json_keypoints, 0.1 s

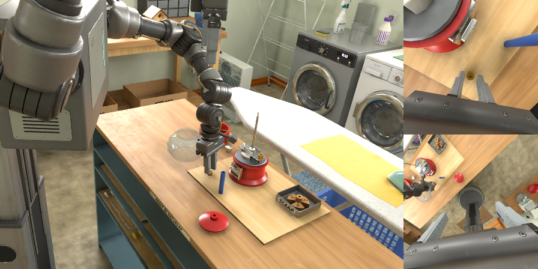R 379 -77 579, 0 0 -100, 0 -100 0, 110. L 468 270 35, 9 -8 -99, -64 -77 0, 28. Base. Camera 283 -896 828, 11 87 -49, 99 -7 8
{"right": {"points": [379.3, -77.4, 699.2, 379.3, -12.4, 579.2, 379.2, -142.4, 579.2]}, "left": {"points": [456.7, 279.4, 154.4, 452.0, 251.2, 35.4, 483.0, 288.3, 35.2]}, "base": [0.0, 0.0, 0.000]}

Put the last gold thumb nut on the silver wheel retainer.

{"right": {"points": [379.3, -77.3, 699.1, 379.4, -12.3, 579.1, 379.3, -142.3, 579.1]}, "left": {"points": [456.3, 279.4, 146.0, 451.8, 251.2, 26.9, 482.7, 288.3, 26.8]}, "base": [-0.1, 0.0, 0.000]}
